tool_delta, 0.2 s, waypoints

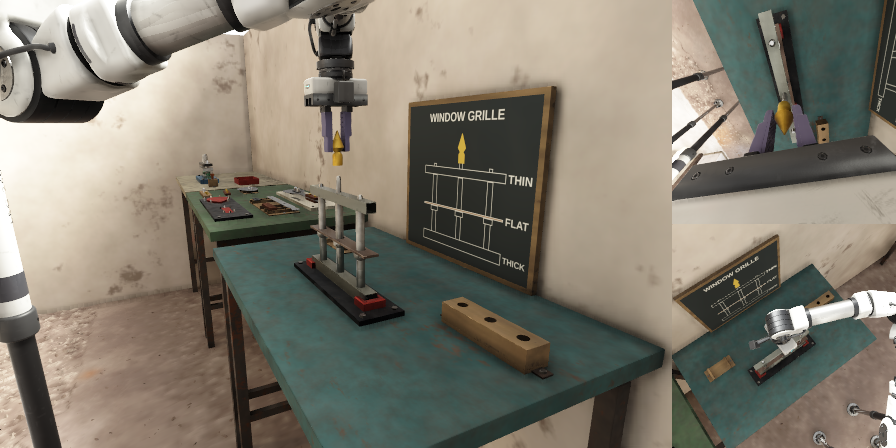R 1 32 786, 0 100 -1, 91 1 42, 24. Base. Camera 323, -1 23 97, 100 2 0

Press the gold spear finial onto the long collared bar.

R500501500499501500476 B500500500
